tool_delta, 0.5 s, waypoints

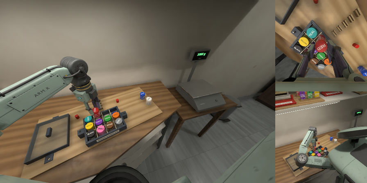R -240 398 330, 0 100 0, 28 0 96, 37. Base. Camera 1350, 0 64 77, 100 0 0

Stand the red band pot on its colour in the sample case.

R501500544500500500497
